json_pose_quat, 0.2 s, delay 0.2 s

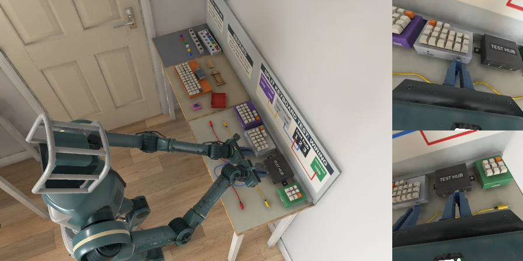R 727 -99 76, 77 -1 -64, 0 -100 0, 12. L 730 44 33, 82 0 -58, 0 -100 0, 12. Base. Camera 279 -576 1406, 16 51 -85, 93 -36 -3
{"right": {"position": [0.727, -0.099, 0.076], "rotation": [0.003, 0.905, -0.001, 0.425], "gripper": 0.012}, "left": {"position": [0.730, 0.044, 0.033], "rotation": [0.002, -0.888, -0.001, -0.459], "gripper": 0.012}, "base": [0.000, 0.000, 0.000]}

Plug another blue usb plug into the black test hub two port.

{"right": {"gripper": 0.000}, "left": {"position": [0.738, 0.045, 0.034], "gripper": 0.000}}
